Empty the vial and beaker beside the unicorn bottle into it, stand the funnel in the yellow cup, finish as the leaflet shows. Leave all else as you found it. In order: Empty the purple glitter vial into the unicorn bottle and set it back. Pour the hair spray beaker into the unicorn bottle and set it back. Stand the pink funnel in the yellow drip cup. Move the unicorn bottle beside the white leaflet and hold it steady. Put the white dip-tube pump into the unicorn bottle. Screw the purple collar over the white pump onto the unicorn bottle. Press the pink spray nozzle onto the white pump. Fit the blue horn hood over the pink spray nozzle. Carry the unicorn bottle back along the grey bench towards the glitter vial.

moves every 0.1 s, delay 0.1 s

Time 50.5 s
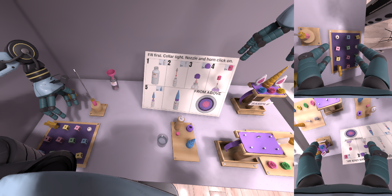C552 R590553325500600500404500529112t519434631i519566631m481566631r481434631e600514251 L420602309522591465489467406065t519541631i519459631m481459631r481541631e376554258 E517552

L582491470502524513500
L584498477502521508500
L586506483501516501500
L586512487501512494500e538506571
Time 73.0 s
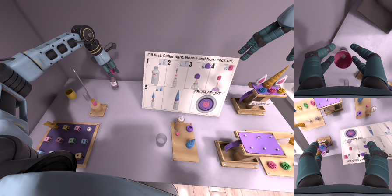C552 R590553325500600500404500529112t519434631i519566631m481566631r481434631e600514250 L452609379530594516545500411034t519525631i519475631m481470632r481530631e400561302 E517552

Lm500513497
hold
hold
hold
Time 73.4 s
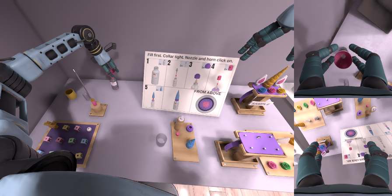C552 R590553325500600500404500529112t519434631i519566631m481566631r481434631e600514250 L452609379530594516545500411023t519521629i519482629m481471631r481530631e400561302 E517552

hold
hold
hold
hold
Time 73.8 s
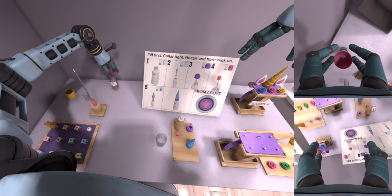C552 R590553325500600500404500529112t519434631i519566631m481566631r481434631e600514250 L452609379530594516545500411023t519521629i519482629m481471631r481530631e400561302 E517552

hold
hold
hold
hold
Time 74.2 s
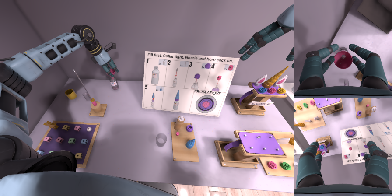C552 R590553325500600500404500529112t519434631i519566631m481566631r481434631e600514250 L452609379530594516545500411023t519521629i519482629m481471631r481530631e400561302 E517552

hold
hold
hold
hold
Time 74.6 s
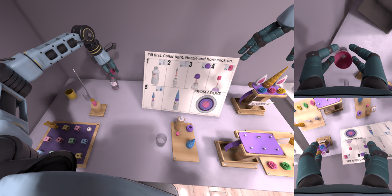C552 R590553325500600500404500529112t519434631i519566631m481566631r481434631e600514250 L452609379530594516545500411023t519521629i519482629m481471631r481530631e400561302 E517552

hold
hold
hold
hold
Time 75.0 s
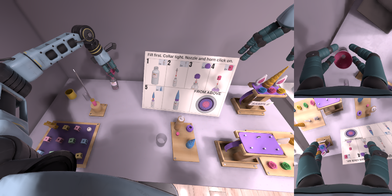C552 R590553325500600500404500529112t519434631i519566631m481566631r481434631e600514250 L452609379530594516545500411023t519521629i519482629m481471631r481530631e400561302 E517552

hold
hold
hold
hold
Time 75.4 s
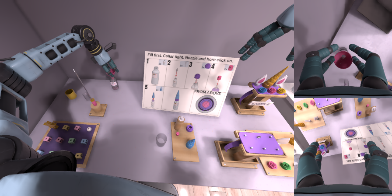C552 R590553325500600500404500529112t519434631i519566631m481566631r481434631e600514250 L452609379530594516545500411023t519521629i519482629m481471631r481530631e400561302 E517552

hold
hold
hold
hold
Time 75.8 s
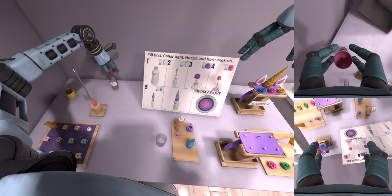C552 R590553325500600500404500529112t519434631i519566631m481566631r481434631e600514250 L452609379530594516545500411023t519521629i519482629m481471631r481530631e400561302 E517552

hold
hold
hold
hold
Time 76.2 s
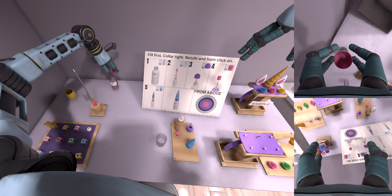C552 R590553325500600500404500529112t519434631i519566631m481566631r481434631e600514250 L452609379530594516545500411023t519521629i519482629m481471631r481530631e400561302 E517552

hold
hold
hold
hold
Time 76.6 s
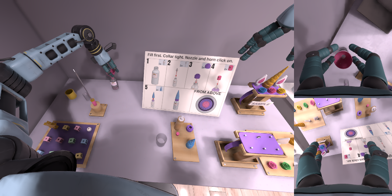C552 R590553325500600500404500529112t519434631i519566631m481566631r481434631e600514250 L452609379530594516545500411023t519521629i519482629m481471631r481530631e400561302 E517552

hold
hold
hold
hold
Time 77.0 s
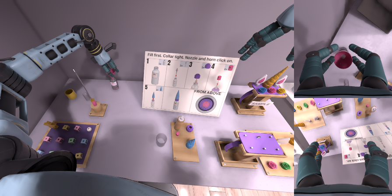C552 R590553325500600500404500529112t519434631i519566631m481566631r481434631e600514250 L452609379530594516545500411023t519521629i519482629m481471631r481530631e400561302 E517552

hold
hold
hold
hold
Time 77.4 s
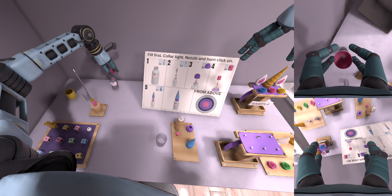C552 R590553325500600500404500529112t519434631i519566631m481566631r481434631e600514250 L452609379530594516545500411023t519521629i519482629m481471631r481530631e400561302 E517552

hold
hold
hold
hold
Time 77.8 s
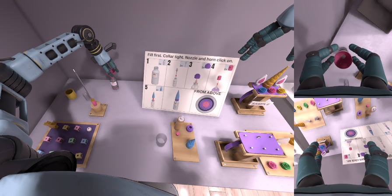C552 R590553325500600500404500529112t519434631i519566631m481566631r481434631e600514250 L452609379530594516545500411023t519521629i519482629m481471631r481530631e400561302 E517552

hold
L500485499
L499471498
L493466497499495501500
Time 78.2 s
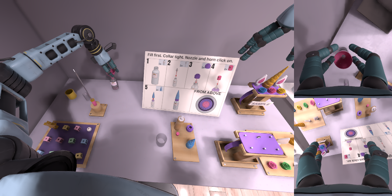C552 R590553325500600500404500529112t519434631i519566631m481566631r481434631e600514250 L452608379530594516545500411023t519521629i519482629m481471631r481530631e400560302 E517552

L483471495497489503500
L466485493494478507500
L450498490491469510500
L436509487489460513500
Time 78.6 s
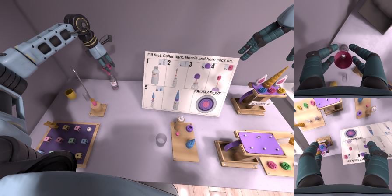C552 R590553325500600500404500529112t519434631i519566631m481566631r481434631e600514250 L447600379526595516553500415023t519521629i519482629m481471631r481530631e399558301 E517552

L427516484489455514500
L423520481490452514500
L421521478492452513500
L422520472497455510500
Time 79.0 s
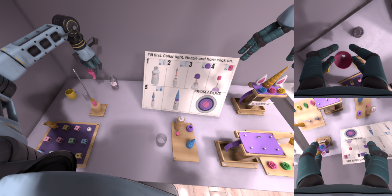C552 R590553325500600500404500529112t519434631i519566631m481566631r481434631e600514250 L426604375507599512584501446023t519521629i519482629m481471631r481530631e394557297 E517552

L423519466503459506500
L427515458511465500500
L434512453518471496500
L447507454520479494500e468488419
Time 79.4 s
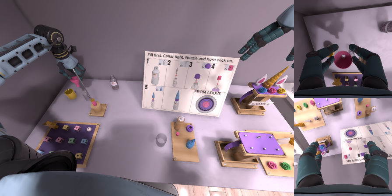C552 R590553325500600500404500529112t519434631i519566631m481566631r481434631e600514250 L402610365494599513599507489023t519521629i519482629m481471631r481530631e385557284 E517552

L462504460519486494500e479490428
L478501473513492495500
hold
hold
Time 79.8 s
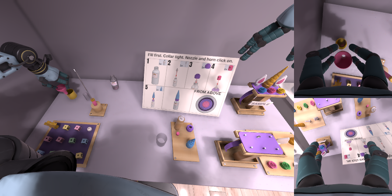C552 R590553325500600500404500529112t519434631i519566631m481566631r481434631e600514251 L388612354496595532600501510023t519521629i519482629m481471631r481530631e377553261 E517552

hold
hold
hold
hold
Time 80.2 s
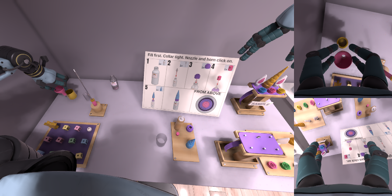C552 R590553325500600500404500529112t519434631i519566631m481566631r481434631e600514251 L387612353497594534599500511023t519521629i519482629m481471631r481530631e377553258 E517552

L499502509501500501500
L498505520
L497512527
L497517529
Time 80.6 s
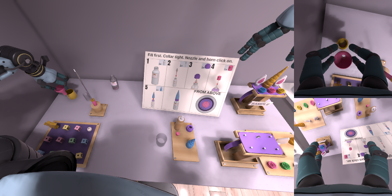C552 R590553325500600500404500529112t519434631i519566631m481566631r481434631e600514251 L386613355496594534599500511023t519521629i519482629m481471631r481530631e377554261 E517552

L497525522
L498530514
L499531506
L500528502
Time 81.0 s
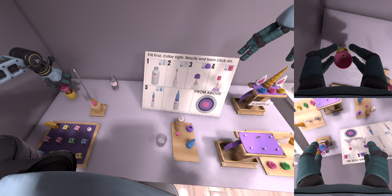C552 R590553325500600500404500529112t519434631i519566631m481566631r481434631e600514251 L385620363496594534599500511023t519521629i519482629m481471631r481530631e379555268 E517552

L500519500t500504501i500495501m500508498r500492498
Lt500511502i500487503m500499500r500500499
Lt500515502i500482503m500493500r500506500
Lt500512501i500485502m500492500r500507500
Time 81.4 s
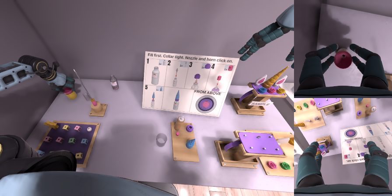C552 R590553325500600500404500529112t519434631i519566631m481566631r481434631e600514251 L385627363496594534599500511031t519525630i519478630m481470631r481531631e379556271 E517552

Lm500492500
Lm500496500r500503500
Lm500499500
hold
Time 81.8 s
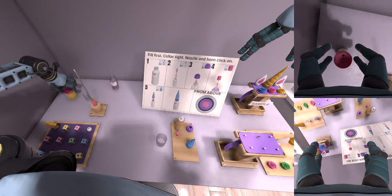C552 R590553325500600500404500529112t519434631i519566631m481566631r481434631e600514251 L385628364496594534599500511056t519537631i519464632m481463631r481537631e379556271 E517552

hold
L502486496t500504500i500495500m500496500r500504500
L504474495500501499500
L512464500501504494500
